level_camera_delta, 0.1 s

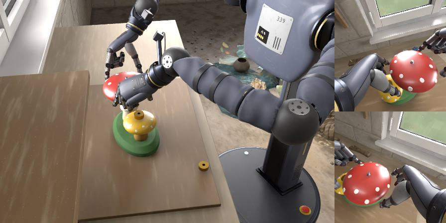R -147 619 939, 11 91 -41, -97 0 -25, 63, tips 14 -6 124, 15 100 125, 6 44 73, -9 39 64, -21 39 58. L -110 619 799, -11 91 41, 97 0 25, 62, tips 15 7 124, 15 -96 126, 7 -44 73, -10 -40 65, -21 -39 57. Base. Camera 793, -1 64 77, 100 1 0

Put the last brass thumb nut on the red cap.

R500498501500500500501t499500501i500500500m500500500r500500502l500500501 L501498499500500500501t500500500i499496499m499500501r500500501l500500502
